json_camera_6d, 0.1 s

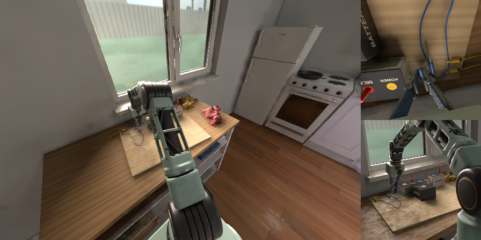R -314 28 913, -17 64 75, -75 41 -52, 12. Base. Camera 639, 0 -79 -62
{"arm": {"position": [-0.314, 0.028, 0.913], "rotation": [0.637, 0.650, -0.414, -0.752, 0.408, -0.518], "gripper": 0.012}, "base": [0.000, 0.000, 0.000]}

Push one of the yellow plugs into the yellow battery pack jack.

{"arm": {"position": [-0.289, 0.036, 0.880], "rotation": [0.668, 0.629, -0.397, -0.723, 0.423, -0.546], "gripper": 0.000}, "base": [0.000, 0.000, 0.000]}
